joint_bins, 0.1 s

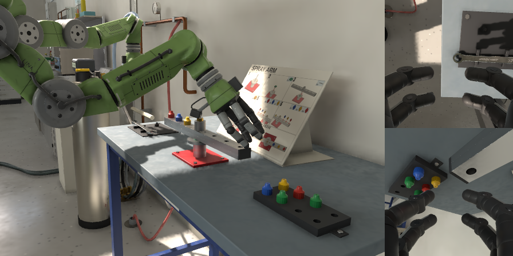R joints 2 -5 32 89 122 103 96, 581 -321 128, 45 -45 -77, 71 71 0, 35, tips 19 -25 147, 18 25 147, -18 25 147, -18 -25 147. L joints 27 22 58 25 131 133 -165, 561 441 159, -1 -1 -100, 2 -100 1, 35, tips 19 25 130, 18 -25 131, -18 -25 130, -18 25 130. Torso joints 755. Base. Camera 86 -923 328, 47 85 -23, 88 -48 1

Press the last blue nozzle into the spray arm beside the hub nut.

140 130 123 125 140 115 126 71 128 128 128 128 128 128 128 128 128 128 128 128 128 128 128 128 128 128 128 69 128 128 128 128 128 128 128 128 128 128 128 128 128 128 128 128
